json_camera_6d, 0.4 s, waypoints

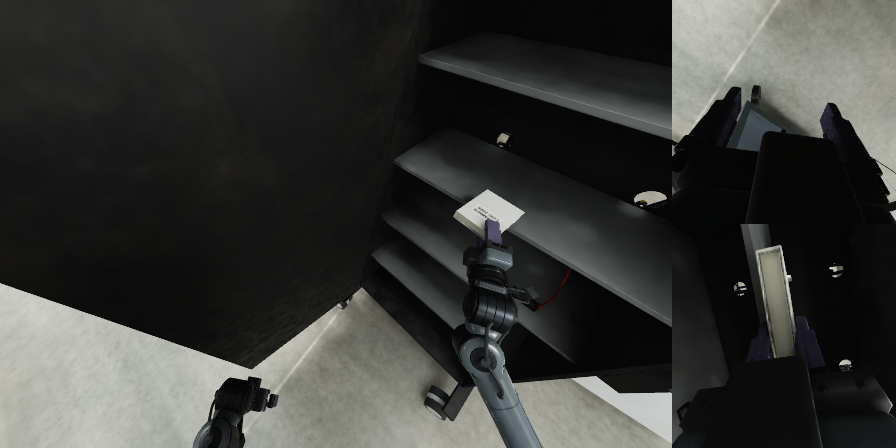R 373 15 550, 39 -72 57, 0 -62 -79, 28. L -239 538 695, 0 61 79, 99 11 -9, 94. Base. Head 8 52. Camera 1726, 0 -62 -79
{"right": {"position": [0.373, 0.015, 0.550], "rotation": [-0.921, -0.305, 0.241, 0.000, -0.618, -0.786], "gripper": 0.028}, "left": {"position": [-0.239, 0.538, 0.695], "rotation": [0.138, -0.781, 0.609, 0.990, 0.109, -0.085], "gripper": 0.094}, "base": [0.000, 0.000, 0.000], "head": [0.139, 0.908]}

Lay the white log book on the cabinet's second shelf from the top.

{"right": {"position": [0.416, -0.007, 0.583], "rotation": [-0.921, -0.305, 0.240, -0.002, -0.615, -0.789], "gripper": 0.000}, "left": {"position": [-0.239, 0.538, 0.695], "rotation": [0.139, -0.781, 0.609, 0.990, 0.109, -0.085], "gripper": 0.094}, "base": [0.000, 0.000, 0.000], "head": [0.138, 0.908]}
